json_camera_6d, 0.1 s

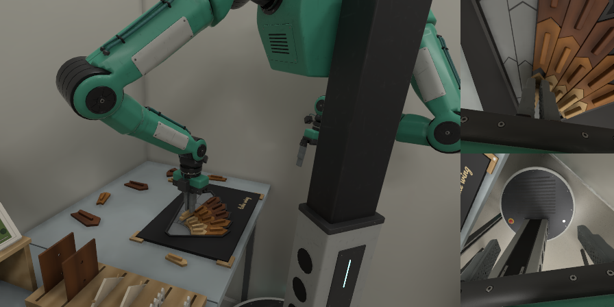R 295 35 1073, -20 95 26, 85 4 52, 110. L -132 177 969, -7 94 34, 85 23 -48, 7. Base. Camera 561, 7 -94 -34
{"right": {"position": [0.295, 0.035, 1.073], "rotation": [-0.484, -0.325, 0.813, 0.852, 0.036, 0.522], "gripper": 0.110}, "left": {"position": [-0.132, 0.177, 0.969], "rotation": [0.525, -0.257, 0.811, 0.848, 0.234, -0.475], "gripper": 0.007}, "base": [0.000, 0.000, 0.000]}

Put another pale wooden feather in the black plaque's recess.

{"right": {"position": [0.295, 0.035, 1.073], "rotation": [-0.484, -0.325, 0.813, 0.852, 0.037, 0.522], "gripper": 0.110}, "left": {"position": [-0.132, 0.182, 0.971], "rotation": [0.526, -0.257, 0.811, 0.848, 0.234, -0.476], "gripper": 0.005}, "base": [0.000, 0.000, 0.000]}
